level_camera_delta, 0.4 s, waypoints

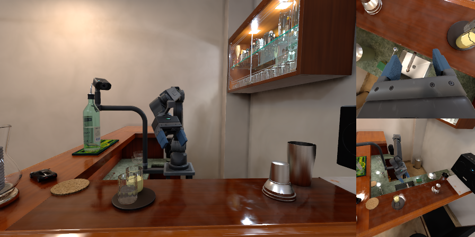R -13 123 604, 39 71 -58, -82 -2 -57, 72. Camera 245, 0 6 100, 100 -1 0

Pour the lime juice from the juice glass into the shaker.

R444526449480527489500
